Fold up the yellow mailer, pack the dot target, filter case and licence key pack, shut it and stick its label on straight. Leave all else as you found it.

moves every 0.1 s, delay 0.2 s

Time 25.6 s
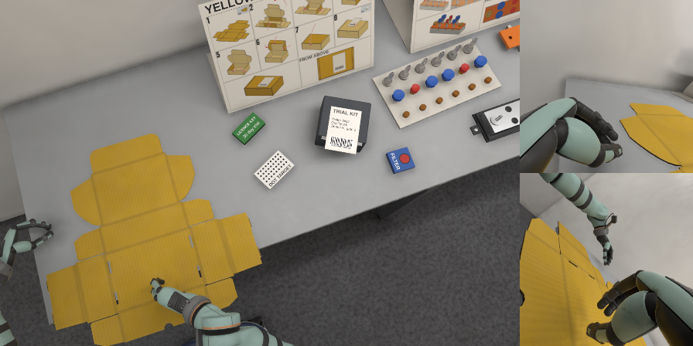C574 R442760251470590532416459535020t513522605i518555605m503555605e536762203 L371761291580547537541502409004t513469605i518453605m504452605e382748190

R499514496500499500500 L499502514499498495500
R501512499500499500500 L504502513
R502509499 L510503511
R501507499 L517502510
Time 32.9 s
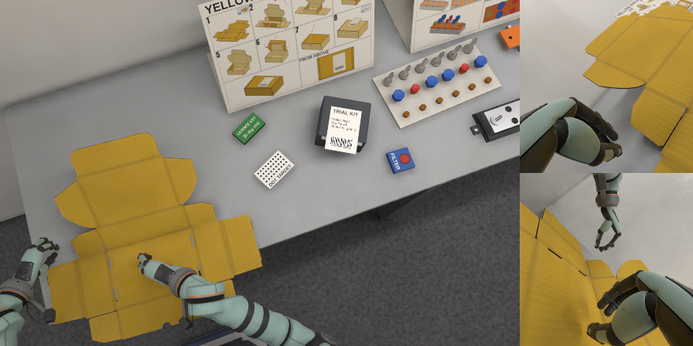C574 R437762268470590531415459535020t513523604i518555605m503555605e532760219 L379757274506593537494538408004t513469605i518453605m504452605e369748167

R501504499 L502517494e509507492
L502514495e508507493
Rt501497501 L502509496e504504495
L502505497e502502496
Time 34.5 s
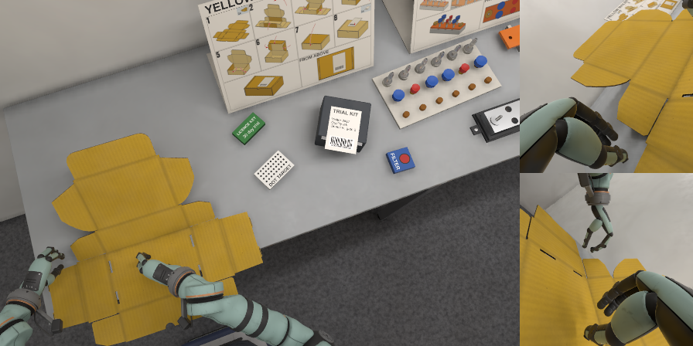C574 R435758269470590531415460535023t514519605i518555605m503555605e529759221 L381758271504593537491538408011t515476606i518452605m504452605e370749164

hold
R500498500e507495512
Re520484535
Re528472552
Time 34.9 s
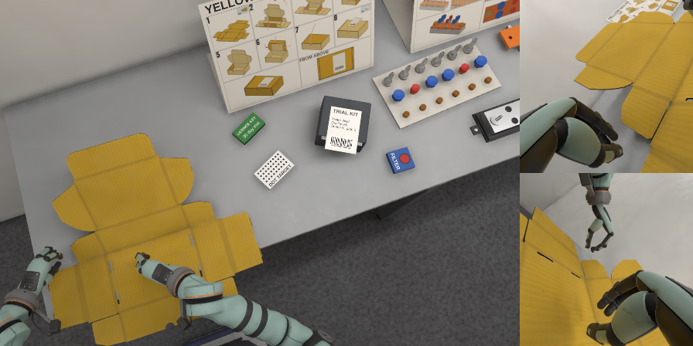C574 R436758269470590531415460535020t513522604i518555605m503555605e530759223 L381758271504593537491538408005t513470604i518452605m504452605e370749164

Re526464557
Re520458555
Re513453551
Re506450546
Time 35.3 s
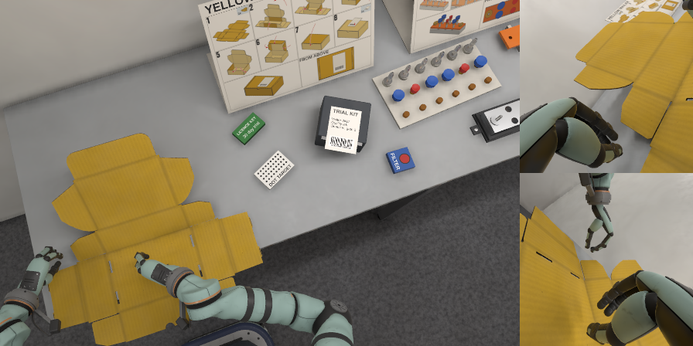C574 R435758269470590532415459535020t513522604i518555605m503555605e541744246 L381758271504593537491537408005t513469604i518452605m504452605e370749164

Re500448541
Re494447537
Re489447532
Re484447527
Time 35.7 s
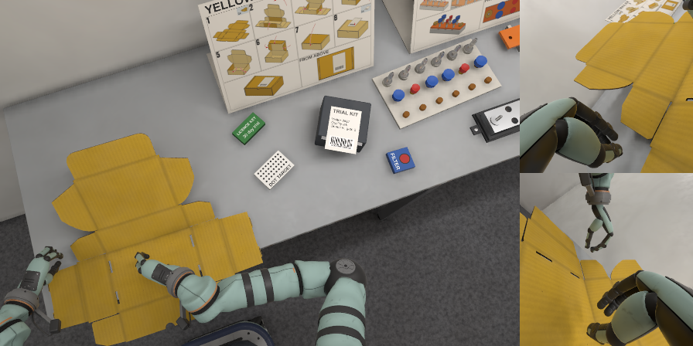C574 R435758269470590532416459535020t513522604i518555605m503555605e541722264 L381758271504593537491538408005t513469604i518452605m504452605e370749164

Re479447523
Re475448518
R501498499499500500500e470449513
Re466449508
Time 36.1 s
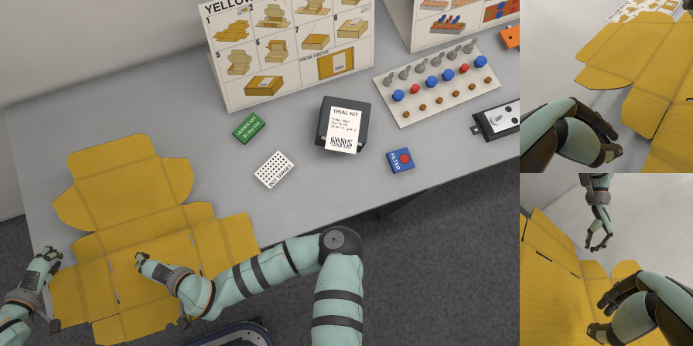C574 R436758269469590532416459534020t513522604i518555605m503555605e533700274 L381758271504593537491537408005t513469604i518452605m504452605e370749164

R506497493500502502500t500496500i500505500m500505500e473465503 Lt499505500i500495500m500495500
R518493477501506508500t500490500i500511500m500511500e499501500 L502498499t499510500i500489500m500490500
R528490464502509513500t500485500i500516500m500515500e520533497 L506498497499502501500t500515500i500484500m500486500
R531490461502510514500t500482500i500518500m500518500e525547493 L513497495496506502500t500518500i500482500m500485500
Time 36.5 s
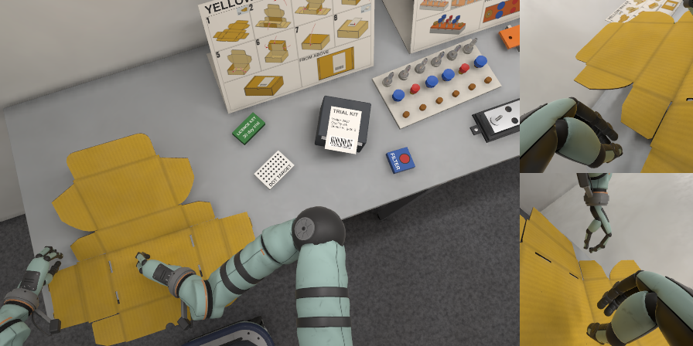C574 R437757267467588533418456536024t513521604i518558605m503558605e525688276 L380758271504593537491538408009t513471604i518450605m504450605e370749164

R529492464502509513500t500483500i500516500m500516500e522549489 L520497493494509502500t500519500i500482500m500483500
R524494468502508512500t500489500e519548486 L526498491492512503500t500519500i500482500m500481500
R521496471502507510500e516544483 L530498490491516504500
R518497474502506508500e513538483 L535498489489518504500
